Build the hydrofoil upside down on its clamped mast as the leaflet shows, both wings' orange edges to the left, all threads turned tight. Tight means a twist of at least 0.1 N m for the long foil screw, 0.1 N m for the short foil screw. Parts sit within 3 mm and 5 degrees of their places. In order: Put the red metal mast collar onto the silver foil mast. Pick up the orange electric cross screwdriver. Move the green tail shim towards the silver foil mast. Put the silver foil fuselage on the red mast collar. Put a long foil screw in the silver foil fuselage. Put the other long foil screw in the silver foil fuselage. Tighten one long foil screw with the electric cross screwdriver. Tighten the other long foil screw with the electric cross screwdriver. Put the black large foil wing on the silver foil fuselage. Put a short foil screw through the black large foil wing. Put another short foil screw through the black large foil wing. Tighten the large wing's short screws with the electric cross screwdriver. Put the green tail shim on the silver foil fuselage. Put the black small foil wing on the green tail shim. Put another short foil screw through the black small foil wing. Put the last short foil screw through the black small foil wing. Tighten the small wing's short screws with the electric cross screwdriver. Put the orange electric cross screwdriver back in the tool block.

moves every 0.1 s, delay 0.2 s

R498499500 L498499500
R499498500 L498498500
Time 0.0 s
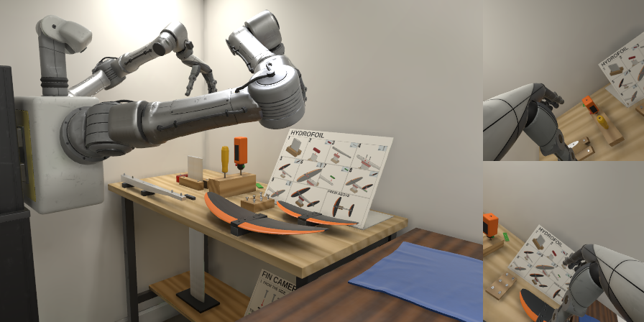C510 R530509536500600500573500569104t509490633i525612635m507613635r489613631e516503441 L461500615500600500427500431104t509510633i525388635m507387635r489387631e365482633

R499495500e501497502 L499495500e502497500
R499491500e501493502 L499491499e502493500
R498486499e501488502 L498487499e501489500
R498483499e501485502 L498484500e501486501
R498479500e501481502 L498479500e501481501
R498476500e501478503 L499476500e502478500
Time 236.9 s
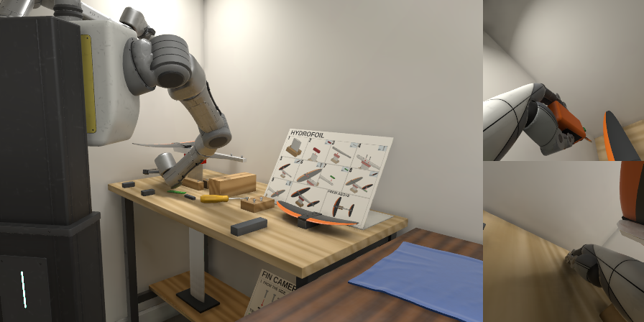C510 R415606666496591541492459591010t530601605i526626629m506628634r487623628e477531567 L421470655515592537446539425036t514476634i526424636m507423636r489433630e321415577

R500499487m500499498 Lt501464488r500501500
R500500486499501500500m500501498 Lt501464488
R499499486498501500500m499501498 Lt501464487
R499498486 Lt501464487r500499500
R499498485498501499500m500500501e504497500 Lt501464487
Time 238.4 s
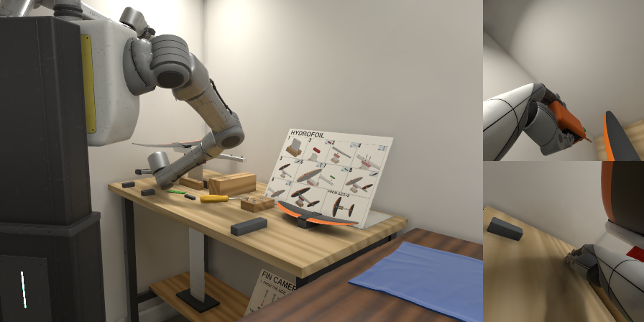C510 R414605646498594535496465594009t530601605i526626629m507628633r487623628e487531564 L421470655515592537446539425036t514476634i526424636m507423635r489433631e321415577

Rm498498501 Lt501464487r501500500
Lt501464487
Rm499497500 Lt501464487
Rm500497499 Lt501464488
Rm501497499 Lt501464488
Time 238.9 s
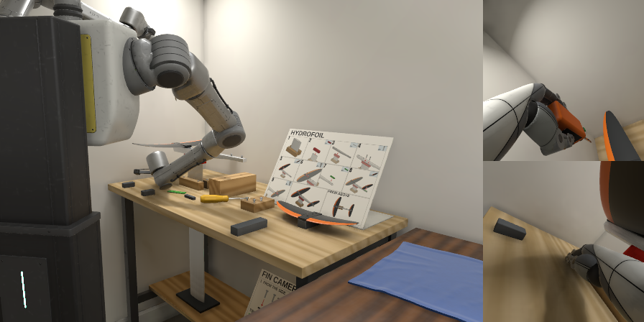C510 R414604643499594534496466594010t530601605i525626629m505628633r487623628e487530564 L421470655515592537446539425036t514476634i526424636m507424635r489433631e321415577

Rm502498500 Lt501464487
Rm502499501 Lt501464487
Rm502499502 Lt501464487
Rm501497503 Lt501464488
R500499499m500497503 Lt501464488m500515495
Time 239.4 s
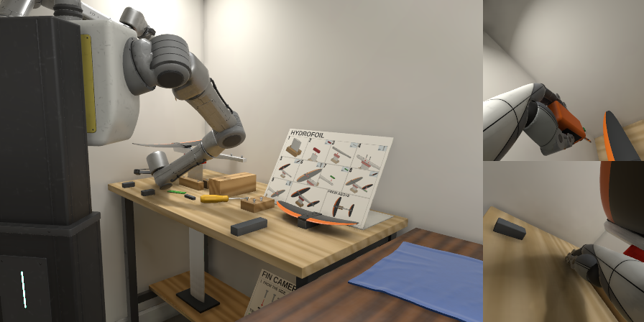C510 R414605643499594534496466594009t530601605i525626629m507627632r487623628e487530564 L421470655515592537446539425036t514476634i526424636m507424635r489433631e321415577

Rm499498503 Lt501464487
Rm498499502 Lt501464487m499515495
Rm497499500 Lt501464488
Rm497502497 Lt501464488r499500500
Rm498505495 Lt501464488
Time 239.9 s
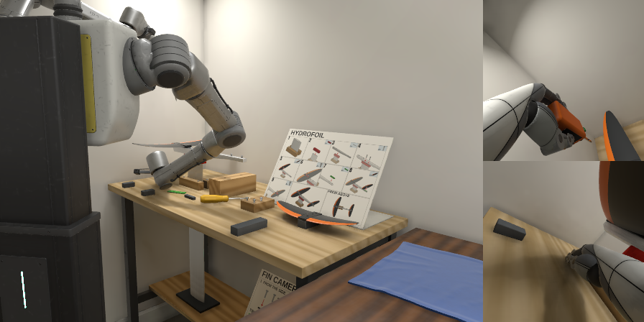C510 R414604643499594535496465594009t530601605i525626629m506628635r487623628e487530564 L421470655515592537446539425036t514476634i526424636m507423636r489433631e321415577

Rm500505495 Lt501464488
Rm502501498 Lt501464488
Rm502497502 Lt501464488
Rm501496503 Lt501464488
Lt501464487
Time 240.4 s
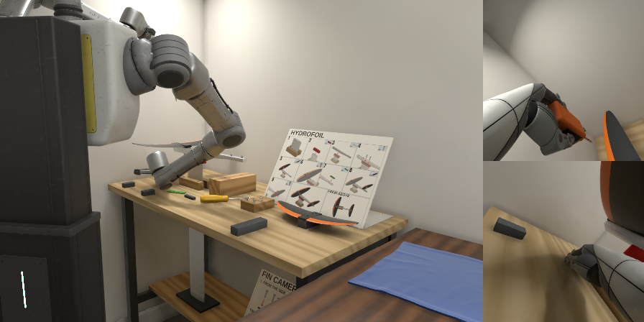C510 R414605643499594534496466594011t530601605i525626629m505632630r487623628e487530564 L421470655515592537446539425036t514476634i526424636m507423636r488433631e321415577

R500498495m500498501 Lt501464487
R499498489499501499500m500498501 Lt501464488
R499498485498501499500 Lt501464488
R499498485498501500500 Lt501464488
R499498485498501500500m501499501 Lt501464488
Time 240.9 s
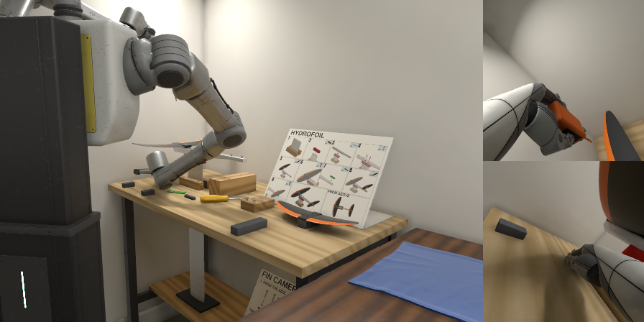C510 R414604641499594533497467594010t530601605i525626629m506628633r487623628e488530563 L421470655515592537446539425036t514476634i526424636m507423636r488433631e321415577

R498498485498501500500m501499502 Lt501464488
R498498485498500500500e502498501 Lt501464488
R499498486498500500500m500498502 Lt501464488
R499498485498501500500m500496501 Lt501464488
R499499485497501500500m499497500 Lt501464488
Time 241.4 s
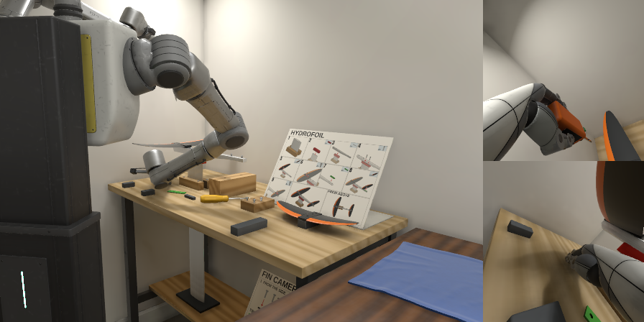C510 R413604633499595530498470595010t530601605i525626629m507629634r487623628e491530562 L421470655515592537446539425036t514476634i526424636m507423636r488433631e321415577

R499499485m499500498 Lt501464488
R499499485498501500500m498501498 Lt501464488r501500500
R499498485498501500500m499500498e501499500 Lt501464488
R499498486498501500500m500499499 Lt501464488
R499497486498500500500m501498501 Lt501464487
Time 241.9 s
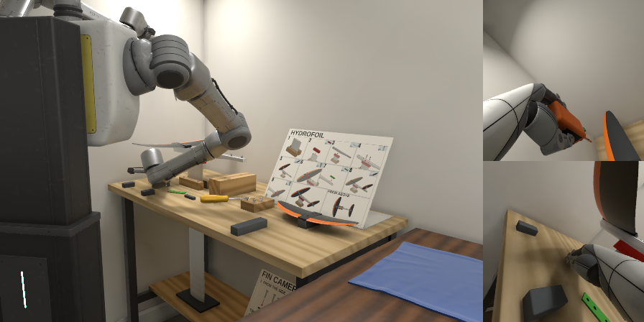C510 R413603626500596527500473596010t530601605i525626629m505629632r487623628e492531561 L421470655515592537446539425036t514476634i526424636m507423636r489433631e321415577

R499498486498500499500m501499502 Lt501464487
R499498486498500499500m501500502 Lt501464488
R499499486498500500500 Lt501464488
R500498486498500500500 Lt501464488
R500498486498500500500m500498501e502498500 Lt501464488
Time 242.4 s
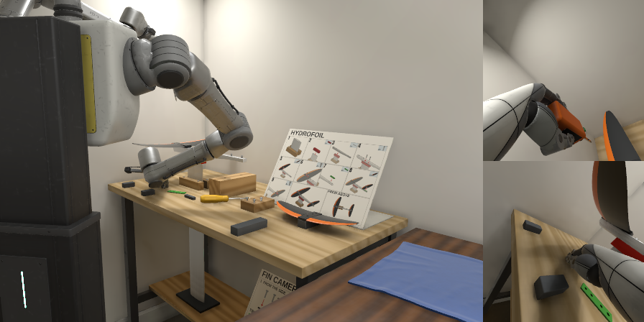C510 R413602619500597524500476597010t530601605i525626629m506629633r487623628e494532560 L421470655515592537446539425036t514476634i526424636m507423636r489433631e321415577

R499498486m499496501 Lt501464487
R499498487498500500500m499496501 Lt501464487
R499499486m499496501 Lt501464488
R500499486498500500500m500497500 Lt501464488
R499499486498500500500m501498500 Lt501464488
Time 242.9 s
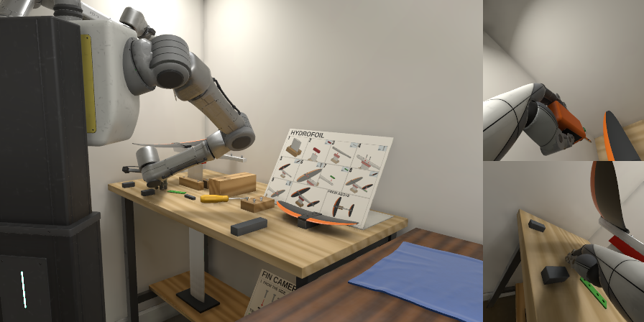C510 R412602613500598521500479598009t530601605i525626629m506627633r487623628e495532559 L421470655515592537446539425036t514476634i526424636m507423636r489433631e321415577

R500499488498500500500m501499500 Lt501464487
R500499491m501500501 Lt501464487
R500499496m501501501 Lt501464488
Rm501501501 Lt501464488
Rm500501501 Lt501464488
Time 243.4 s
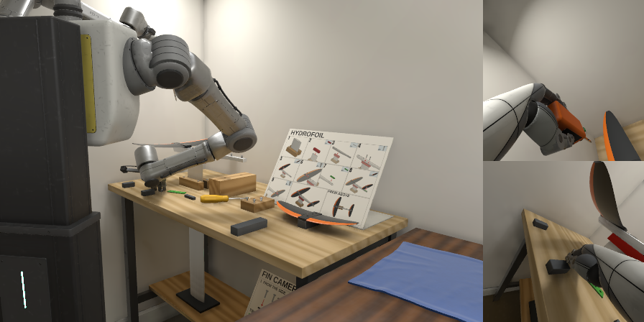C510 R412601607500598519500481598009t530602604i525626629m507628633r487623628e496533557 L421470655515592537446539425036t514476634i526424636m507423636r489433631e321415577

Rm499501501 Lt501464487
Rm498499500 Lt501464487
Rm498498499 Lt501464488
Rm498500498 Lt501464488
Rm499499498 Lt501464488
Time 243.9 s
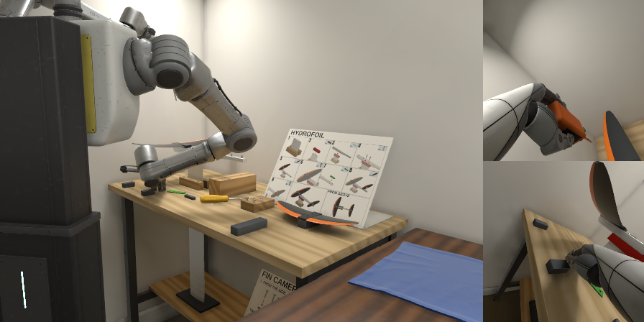C510 R412601607500598519500481598010t530602605i525626629m506630634r487623628e496533557 L421470655515592537446539425036t514476634i526424636m507423636r489433631e322415577

Rm500499499 Lt501464487
Rm501499501 Lt501464487
Lt501464488
Ri501507496m501500501 Lt501464488
Ri501508495 Lt501464488
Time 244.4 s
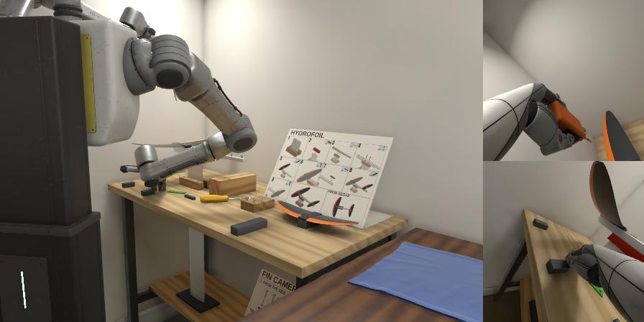C510 R412601607500598519500481598009t530602604i525626629m505628633r487623628e496533557 L421470655515592537446539425036t514476634i526424636m507423636r489433631e322415577

Rm501500501 Lt501464487
Ri501507495m502500501 Lt501464487
Ri501508494m502499501 Lt501464488
Ri501508494 Lt501464488
Ri501508493m500497501 Lt501464488
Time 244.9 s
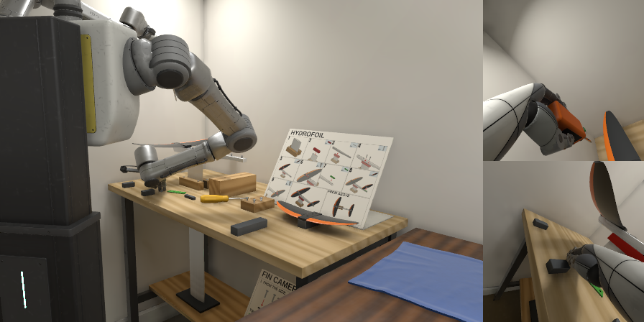C510 R412601607500598519500481598013t530604602i527639620m507629633r487623628e496533557 L421470655515592537446539425036t514476634i526424636m507423636r489433631e322415577

Ri501507493m499497500 Lt501464487
Ri501507493m498496500 Lt501464487
Ri501508492m498497500 Lt501464488
Ri501507493m498498500 Lt501464488
Rm499500501 Lt501464487
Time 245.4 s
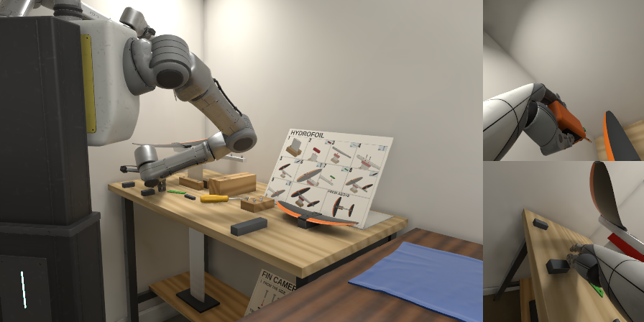C510 R412601607500598519500481598019t530604602i528651609m506627633r487623628e496533557 L421470655515592537446539425036t514476634i526424636m507423636r489433631e321415577

Rm500501501 Lt501464487
Ri500502498m501501502 Lt502464488
Rm502502501 Lt502464488
R500499499499500500500i500502497m503501500 Lt502464487
R500498498497499500500 Lt502464487
R500497498496499500500m502499499e501492505 Lt502464488
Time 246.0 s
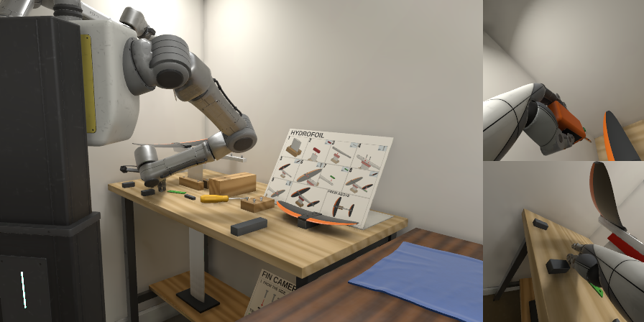C510 R412601607500598519500481598022t530604602i529656604m506630634r487623628e496533557 L421470655515592537446539425036t514476634i526424636m507423636r489433631e321415577

R500497497496499500500i501503496m500500498e501491506 Lt502464488
R500497497496499500500m498499498e501492505 Lt502464487
R500496497496498500500m496497499e502493503 Lt502464487
R500495498496498500500i500501499m496495501 Lt502464488
R500496498496499499500m499499502 Lt502464488
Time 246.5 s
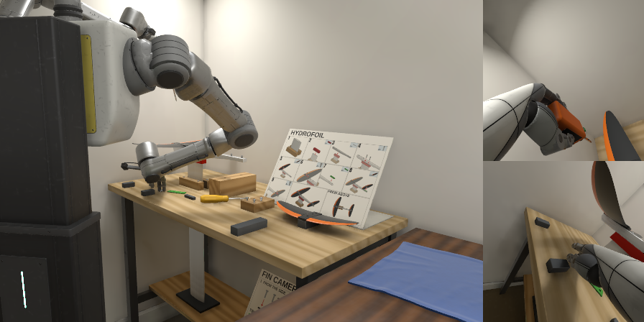C510 R413600606500599512498488599022t530604601i529657602m506629631r487623628e497529559 L421470655515592537446539425036t514476634i526424636m507423636r489433631e322415577

R501496498496499499500m501501502 Lt502464487
R501496497496499500500m503501502 Lt502464487
R501497497496499500500m504501501 Lt502464488
R500497497496499500500m504501501 Lt502464488
R500497498496499500500i500499501m503499500 Lt502464487
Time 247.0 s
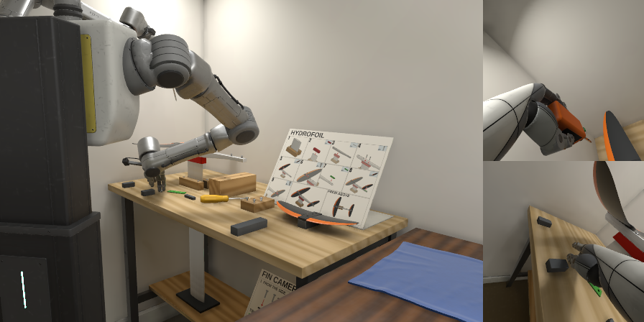C510 R413599605500600506496495600023t530604601i529658602m507629633r487623628e498526560 L421470655515592537446539425036t514476634i526424636m507423636r489433631e321415577

R500497498495499500500m501496500 Lt502464487
R500497498495498500500i500499501m498498499 Lt502464487
R500496497496498500500i500498502m496496500 Lt502464488
R501497497497498500500m494494501 Lt502464488
R502498497498497500500m494494502 Lt502464488
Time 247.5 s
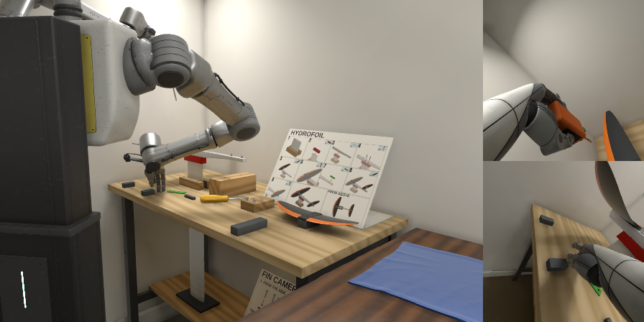C510 R413597604500600498493502600022t530604601i529656604m507629632r487623628e499523562 L421470655515592537446539425036t514476634i526424636m507423636r489433631e321415577

R503498497498497500500 Lt502464487
R504499497498496499500m500497503r500499501 Lt502464487
R504499497499496500500m505499502 Lt502464488
R503500496499496500500m509501502 Lt502464488
R503500496499496500500m510502500 Lt502464487
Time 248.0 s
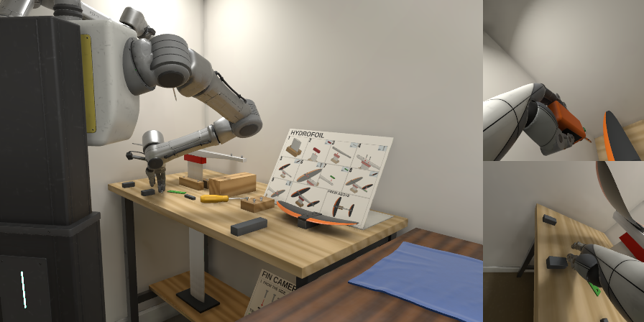C510 R415596603501600496487504599020t530604601i529655605m503626634r487623629e502520561 L421470655515592537446539425036t514476634i526424636m507423636r489433631e321415577

R503500496499496500500m509502499 Lt502464487
R503500497499496500500m504501497 Lt502464487
R503500497498496500500m496503496 Lt502464488
R503499497499496500500m490502497e503492502 Lt502464488
R503498496499496500500m493499501 Lt502464487
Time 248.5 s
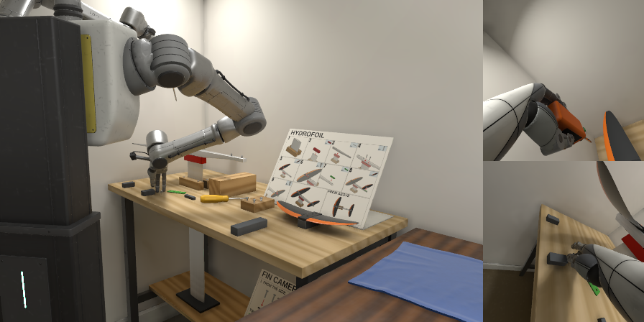C510 R416597602501600495480505598022t530604601i529655605m512630631r487623629e504519560 L421470655515592537446539425036t514476634i526424636m507423636r489433631e321415577

R503498496499496500500m498497502 Lt502464487
R503498497499496500500 Lt502464487
R503499497500496500500m501498501 Lt502464488
R503499497500496500500m500498501 Lt502464488
R504499497499496500500m500499501 Lt502464487
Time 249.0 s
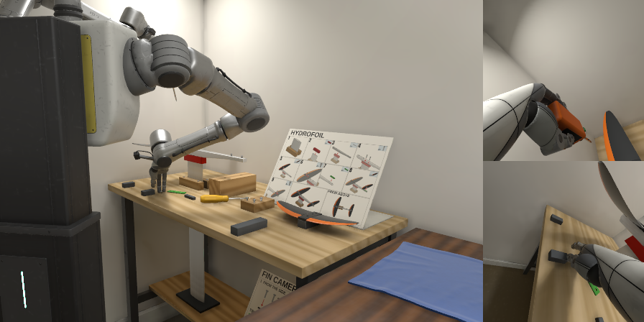C510 R418596600502600494473506596021t530604601i529655605m506629632r487623629e507516560 L421470655515592537446539425036t514476634i526424636m507423636r489433631e321415577

R504499497499496500500 Lt502464487
R505500496500496499500m500499501 Lt502464487
R505500496500495500500m499497502 Lt502464488
R505499496499495500500m499496502 Lt502464488
R505499496499496500500m499494502 Lt502464487
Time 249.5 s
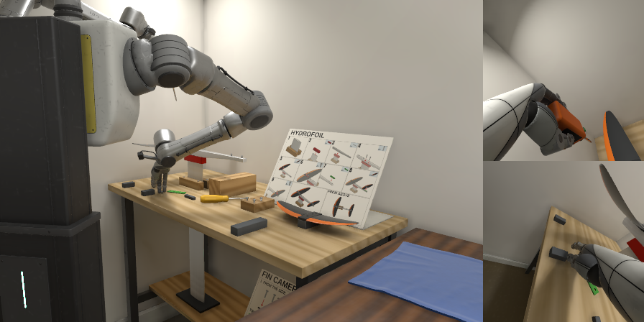C510 R421596599503600494466507594022t530604601i529655605m506630633r487623629e510514559 L421470655515592537446539425036t514476634i526424636m507423636r489433631e321415577

R505500496500496500500m499493502 Lt502464487
R505500497500496500500m500494501 Lt502464487
R506500497499496500500m501495500 Lt502464488
R506500497499495500500m501498500 Lt502464488r499501500
R505500496499495500500m501501499 Lt502464487
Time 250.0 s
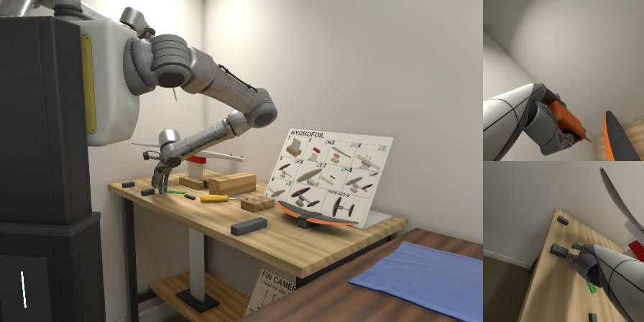C510 R423596598503600494459506591019t530604601i529655605m506625634r487623629e512512557 L421470655515592537446539425036t514476634i526424636m507423636r489433631e321415577

R505500496500496499500m501504499 Lt502464487r499500500
R505500496500496499500m501505500 Lt502464487r500498500
R505499497500496500500m500503501 Lt502464487
R506499496499495500500m499501501 Lt502464488r501500500
R507499495499495500500m498498501 Lt502464488r501503499
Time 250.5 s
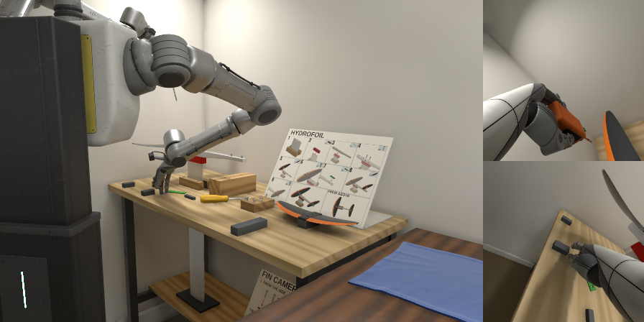C510 R426596597504600494451507587022t530604601i529655605m507631633r487623629e516510555 L421470655515592537446539425036t514476634i526424636m507423636r488432631e322415577

R508500493500496500500m498495501 Lt502464488
R509500490500497501500m498494501e508496493 Lt502464487r500501500
R510500488500498500500m499494501e509496492 Lt502464487
R510500488500499500500m500494501e509497492 Lt502464487
R509501488501499500500m502496500e509499491 Lt502464487r500499500
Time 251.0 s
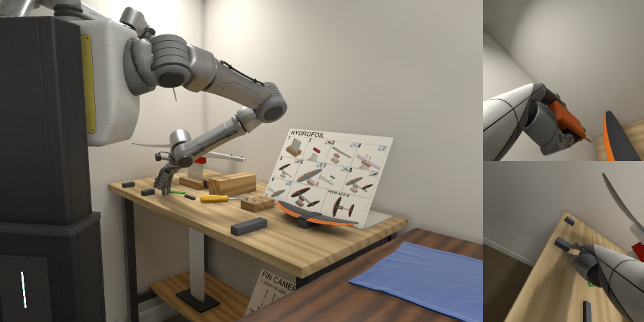C510 R431596593503600495446506584020t530604601i529655605m505627633r487622629e520507552 L421470655515592537446539425036t514476634i526424636m507423636r488433631e321415577

R508501488501500501500m503499500e508502490 Lt502464487
R506501487m504503500e507505489 Lt502464488r500501500
R504500486501502500500m503505500e506506490 Lt502464488r500502499
R503500486501503500500m500505500 Lt502464488
R502501486501504501500m498503500 Lt502464487r501500500
